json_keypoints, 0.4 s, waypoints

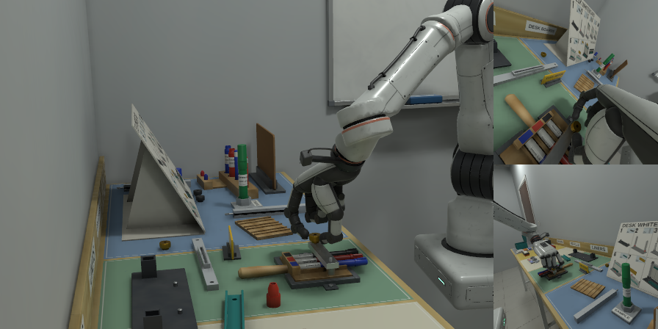R 477 185 42, 1 0 -100, 37 -93 0, 13, tips 16 42 155, 35 89 157, 9 63 98, -14 59 88, -31 58 80. Base. Camera 683 1458 483, -5 -98 -21, -100 6 -3
{"arm": {"points": [476.6, 184.7, 162.1, 471.3, 200.5, 42.2, 483.5, 170.0, 42.1], "thumb": [16.0, 41.8, 154.8], "index": [34.6, 88.8, 156.6], "middle": [9.0, 63.0, 98.3], "ring": [-14.2, 59.4, 88.4], "little": [-31.2, 57.6, 79.8]}, "base": [0.0, 0.0, 0.000]}

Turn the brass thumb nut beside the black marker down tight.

{"arm": {"points": [477.1, 184.8, 162.6, 473.2, 194.3, 42.7, 480.6, 175.8, 42.6], "thumb": [14.0, 54.8, 153.2], "index": [36.0, 75.7, 154.0], "middle": [9.1, 63.1, 96.7], "ring": [-14.3, 59.4, 88.6], "little": [-30.3, 57.7, 78.9]}, "base": [0.1, -0.5, 0.000]}
